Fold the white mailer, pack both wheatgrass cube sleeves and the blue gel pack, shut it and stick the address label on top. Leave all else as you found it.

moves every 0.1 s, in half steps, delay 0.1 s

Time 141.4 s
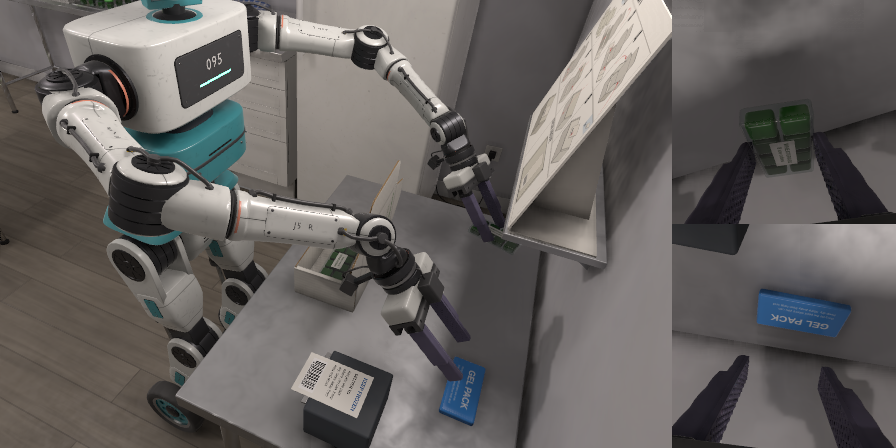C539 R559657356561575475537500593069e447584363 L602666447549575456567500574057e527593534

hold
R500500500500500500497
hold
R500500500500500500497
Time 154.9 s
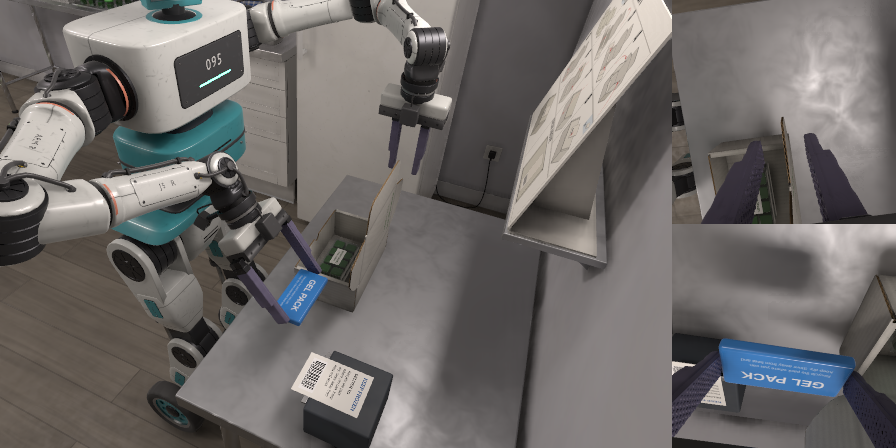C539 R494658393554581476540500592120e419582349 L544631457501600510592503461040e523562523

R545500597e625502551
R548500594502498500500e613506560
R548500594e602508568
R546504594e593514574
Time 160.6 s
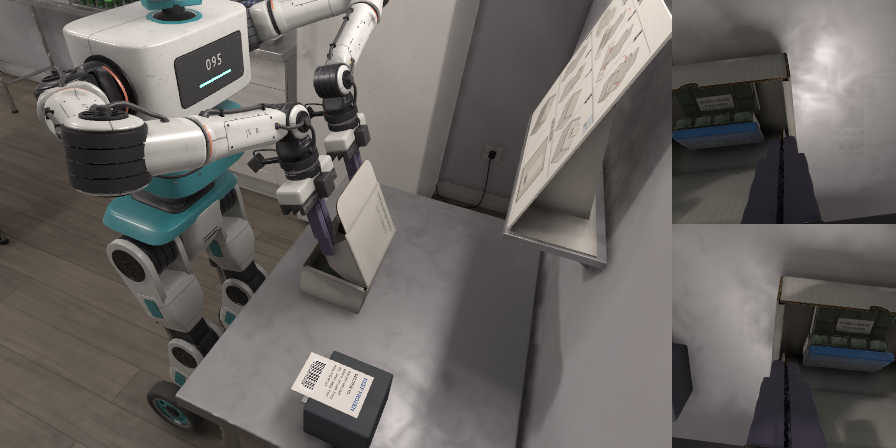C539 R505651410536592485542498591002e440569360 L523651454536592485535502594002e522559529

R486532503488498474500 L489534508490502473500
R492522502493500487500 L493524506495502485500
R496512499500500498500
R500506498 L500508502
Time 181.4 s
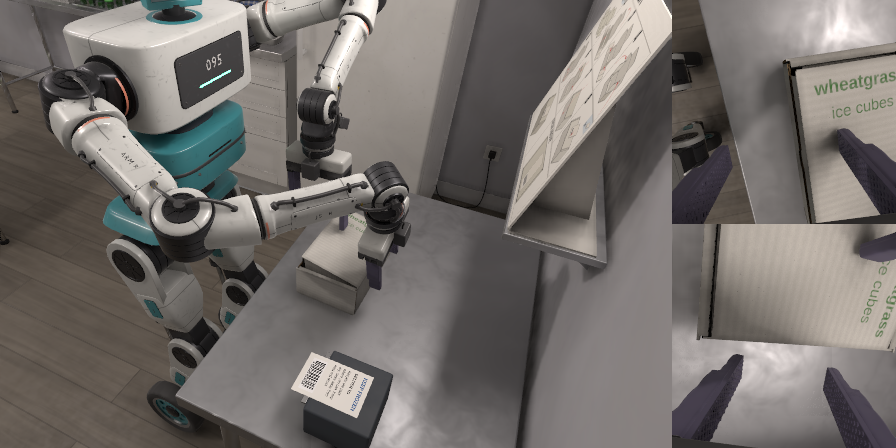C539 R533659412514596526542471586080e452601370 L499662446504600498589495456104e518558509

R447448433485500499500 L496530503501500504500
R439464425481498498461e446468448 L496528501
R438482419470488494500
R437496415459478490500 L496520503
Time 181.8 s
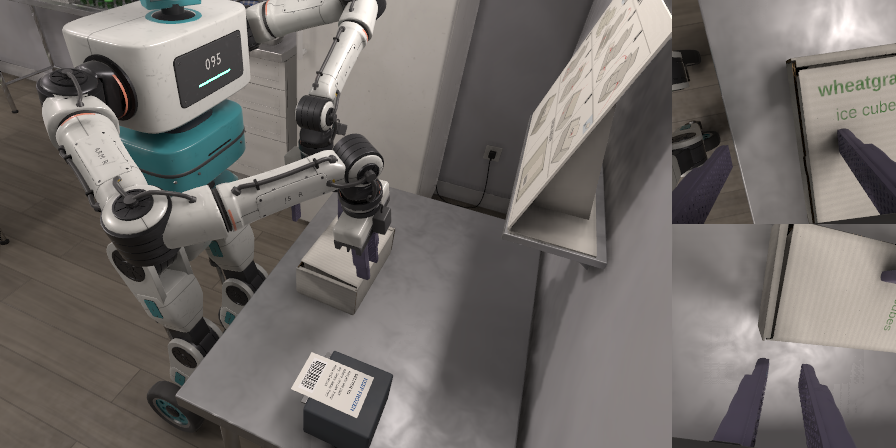C539 R520650396517598510538484591030e440595359 L500664446506600496590493456104e519559509

R442508418448468486500 L496488503
R448516425439458484500 L502450500504500509460e497480515
R453520434435454483500 L519422492501488506460
R457522444437454481500 L532420489498472502460
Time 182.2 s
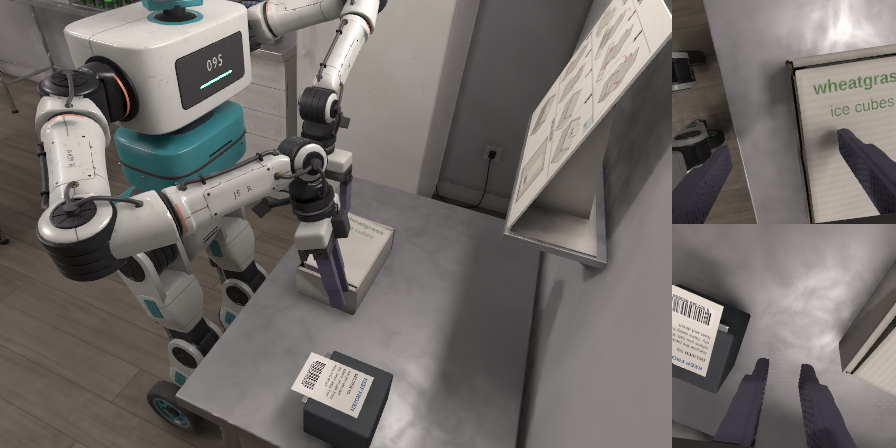C539 R509652381529593479514517597030e429593353 L500657445504600498590496457104e518557510

R463524449437454483500 L548446486498450500460
R465522450437452483500 L558472484496434501461e495486505
R468520454439454480500 L560486485494428501500e494488501
R469518458441456480500 L558488486494428499500
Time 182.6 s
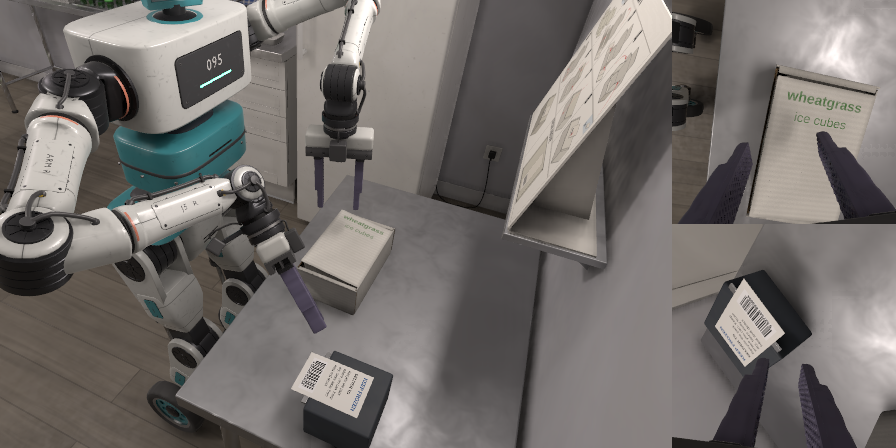C539 R499658368557567452485566574030e410597347 L513646442504600496600496504061e517551514

R469516459441456480500 L556490486496430499500
R469514461441456482500 L556492486496432499500
R468512466443456481500 L554492487496432499500e494494489
R469512468443456479500 L555490488494432499500e493492487
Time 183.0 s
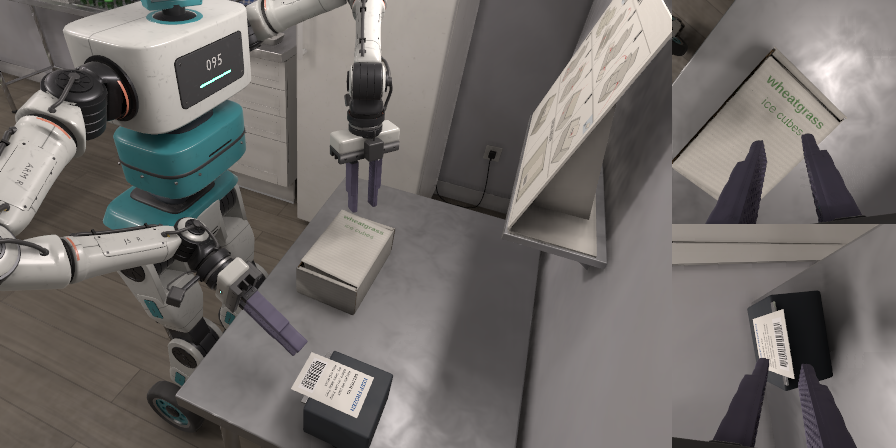C539 R492662360580535452478592531030e391599347 L525644439506600496584497555036e516551512

R473510479456466485500 L556490486494430499500e495498485
R489504494478482494500 L560490485494428499500e494502481
R500498500 L547492490496444499500
R502498500 L522496495498474498500
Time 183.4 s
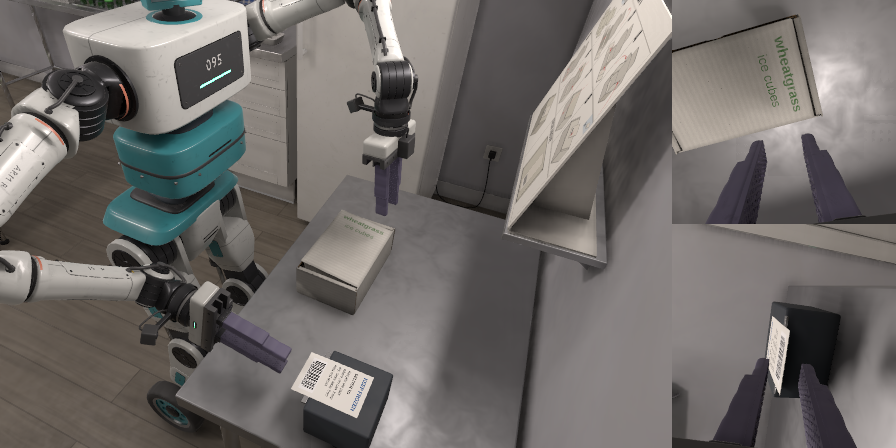C539 R488664357589521460480598508030e385599348 L537642436509600495547500588036e515551509

L504500499
hold
L500500500500500500500
hold
hold
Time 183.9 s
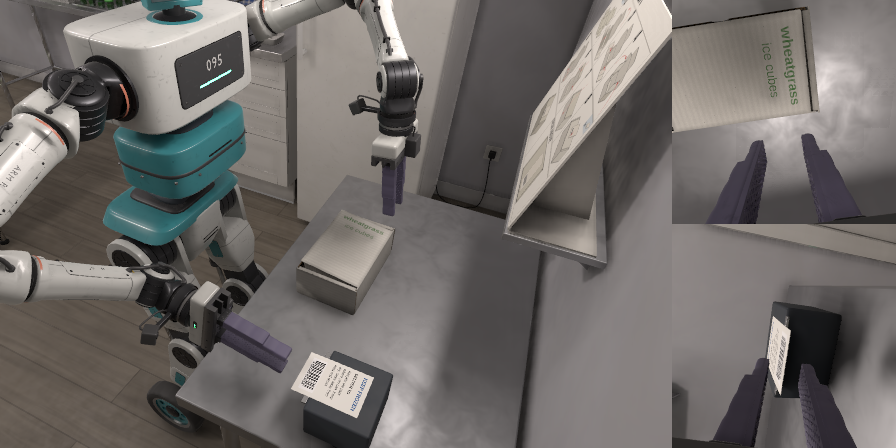C539 R488663357589521460481598508030e385599348 L537641436509599495544500590036e515551509

hold
hold
L498500500
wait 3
L467514497
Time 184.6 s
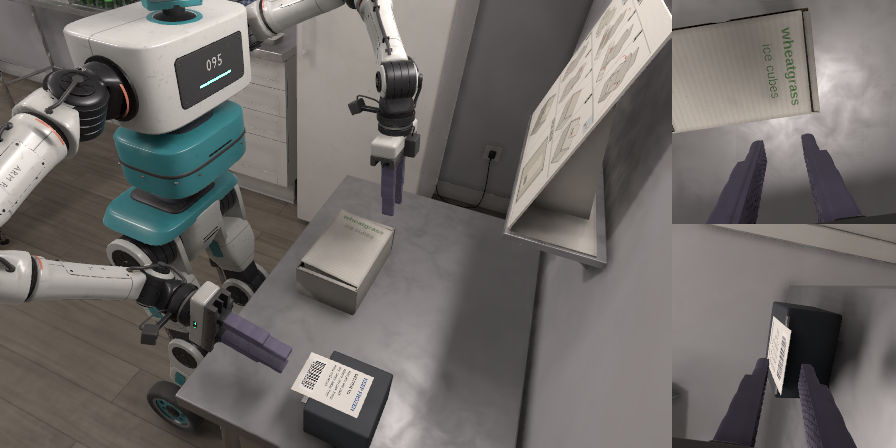C539 R488663357589521460481598508030e385599348 L537641436509599495544500590036e515551509

L435528493
L422532490
L424532489e483486475
L425534491
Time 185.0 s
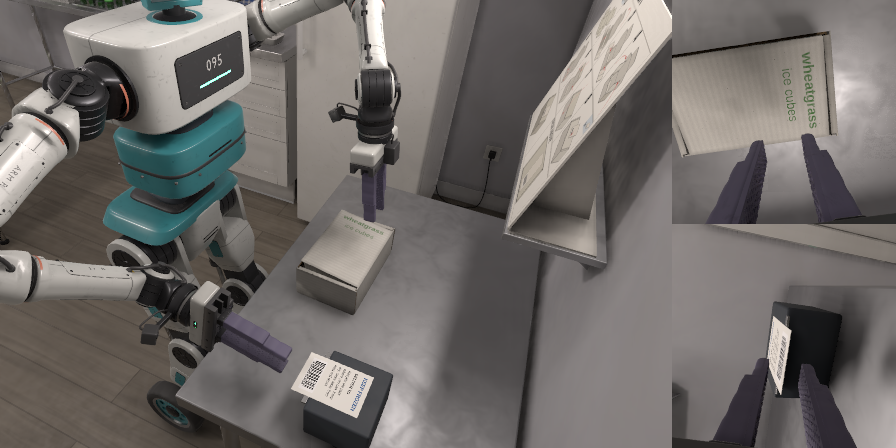C539 R488663357589521460481598508030e385599348 L524647434509599495544500590036e512549505

L429538494
L443552500
L460564504
L478554505
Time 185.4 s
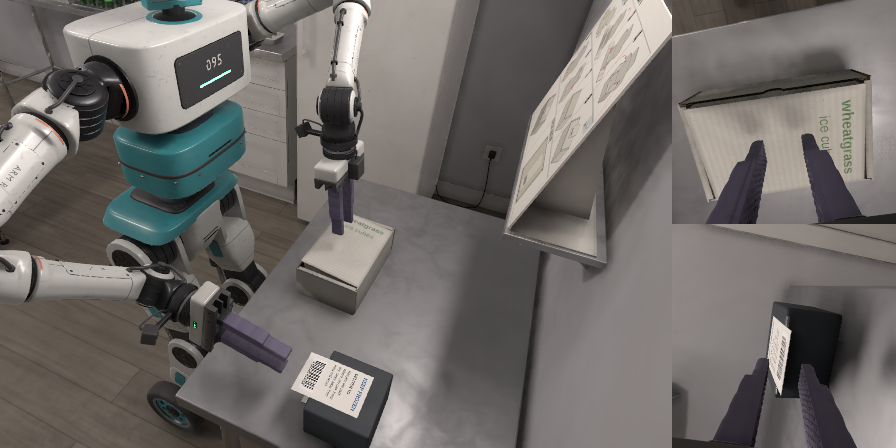C539 R488663357589521460481598508030e385599348 L510657434510599495544500590036e510550499

L493536504e499512484
L498516502
hold
L498516502
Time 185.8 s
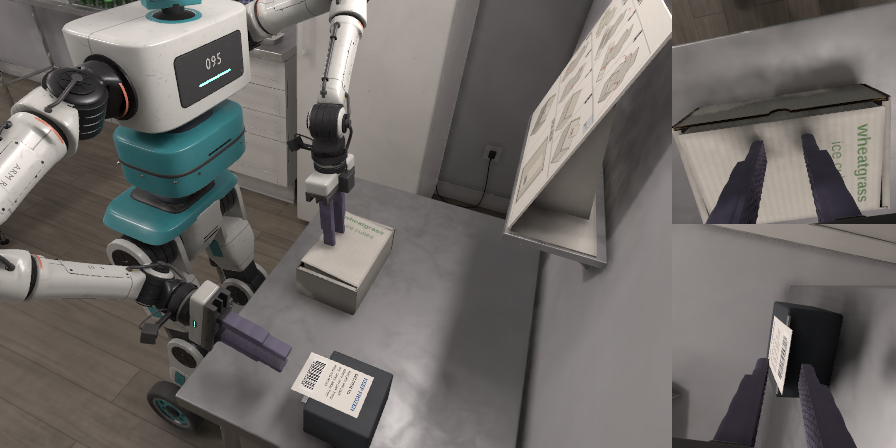C539 R488663357589521460481598508030e385599348 L508662434510599495544500590036e510551498

hold
R503502504506502499470 L498512502
R505510525531510500500 L498492502
R506520550560520502500 L502468508500500500464
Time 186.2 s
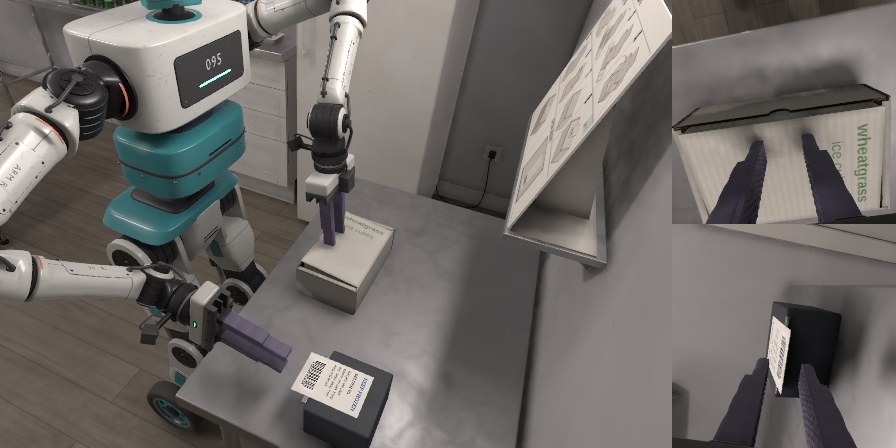C539 R488664358589521460481598510030e386599348 L508662434510599495544500590036e510551498

R507522564572524501500e534508497 L522458538491502494500
R508522566572524501500e536508498 L540468573481504490500e525468609
R508524568570522502500e529508500 L546486584470506486500e538492641
R508524566568522502500e523506501 L546500582463508481500e529502647
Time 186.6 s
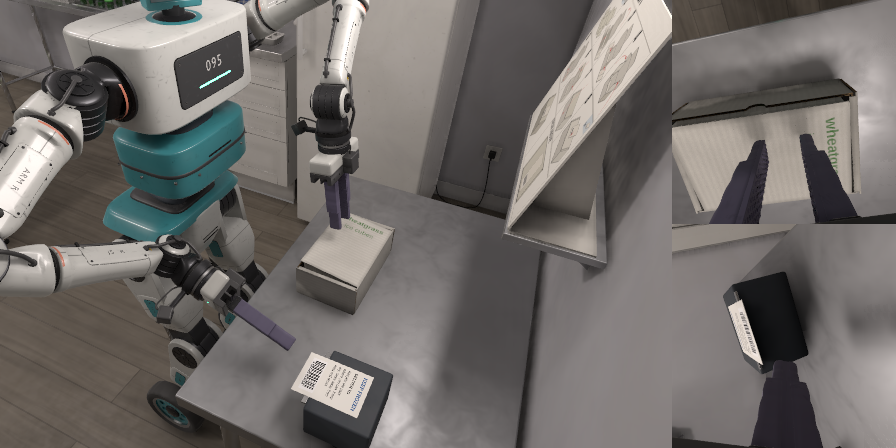C539 R490669372582544463488576564000e393602348 L514655445515598485546507588010e515545520

R506520558564520501500e518504500 L536506576463510481500e523528650
R506518556560518502500 L533506569465510481500e519562658
R506516556558518502500 L531516559467508478500e512594653
R508516558559520500500 L522542538470506476500e509630623
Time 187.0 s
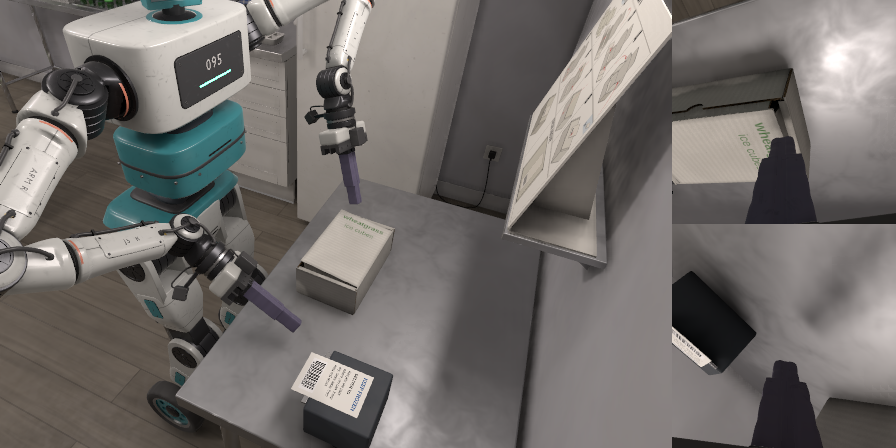C539 R492673385576560476500537593000e397603348 L522656461526587457554524580000e519558554

R506518558561520499500 L515564521476504472500
R509518561566520501500 L509582506482502471500
R510516567568522502500 L500590492486502472500
R510510557547514502500 L492564481490500482500
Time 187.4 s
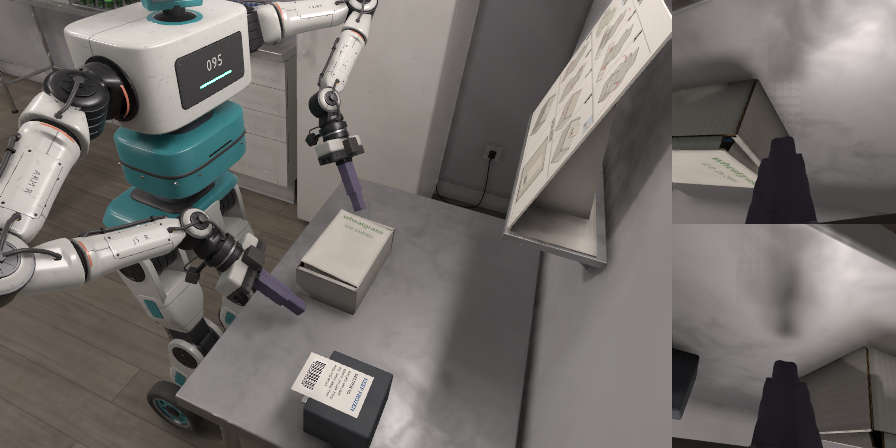C539 R494677399574567495516490598000e398606348 L524672465540572443561526575000e521588563

R512504536518504500500 L488524474e504554481
R509502523 L490502473e503528487
R508500519 L492500481e503516487
R506500511 L496500489e502508491
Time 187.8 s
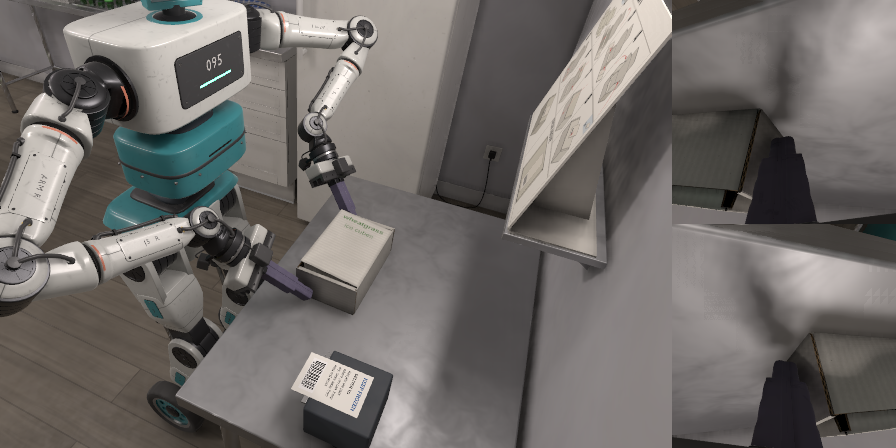C539 R496678407574568502520475595000e402609350 L522678460544568441562525574000e521596560

L496500493
hold
hold
R506498507502498502500 L496498491500502502500
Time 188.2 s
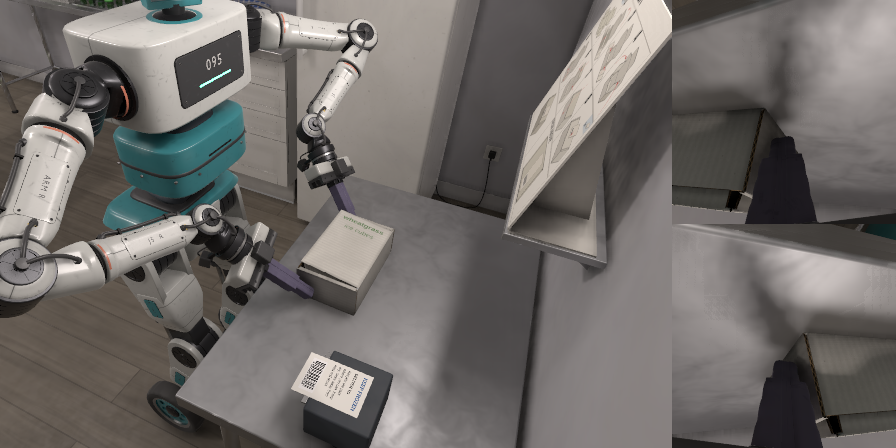C539 R496678407573568501521476595000e403609350 L522678460544568441562524575000e521597559

R508494507503498505500 L496496489501502506500
R509486506509498512500 L499486486505504515500
R512476508513498522500 L503476487510504527500
R515468505516496529500e537444490 L507468486513502532500e508430488
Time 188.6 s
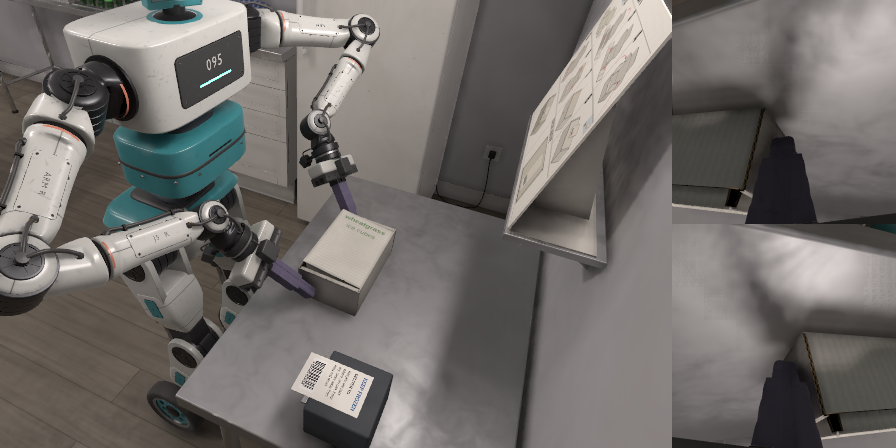C539 R497676406566575504525474593000e406605349 L523675459537575446559526576000e523589558

R517464503520496535500 L507466484516502536500e507424482
R519466502519498533500 L509468484514504536500
R521468502519498531500 L513468483511502534500e502434469
R521470502518498529500 L515470483511500532500e501462475
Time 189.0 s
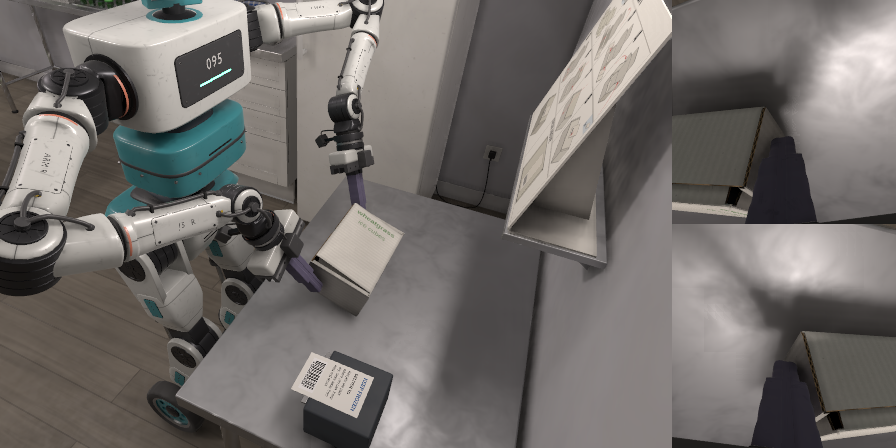C539 R500670405543589515532469590000e415593348 L526670458515589457551530580000e523574553

R522472499516498527500 L514472481510502530500e503484477
R520476500516498525500 L514474481510502527500
R522478499515498521500 L514478481507502525500
R521480502514498519500 L512480481505502523500
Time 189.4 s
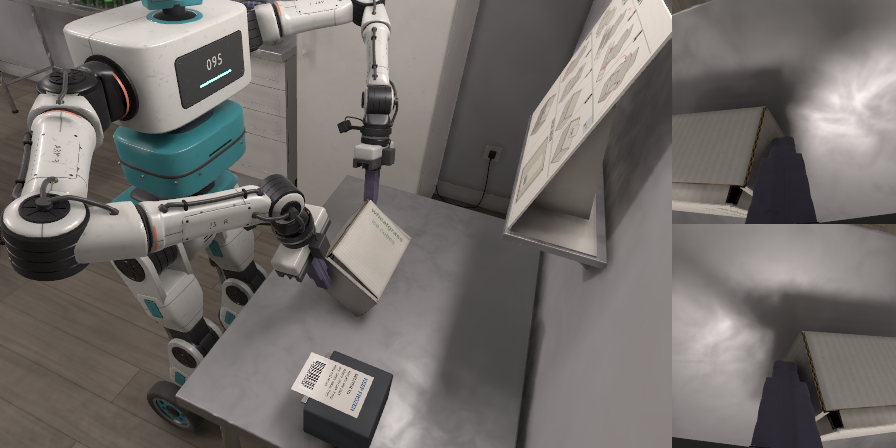C539 R504665403524594524538468586000e423590350 L530665456496594466545532583000e524572547

R521482502512500518500 L511482483505500522500
R519486502512500516500 L509486484504500520500
R515488503511498512500 L507488484503500516500
R509490506508498507500 L503492485500500508500
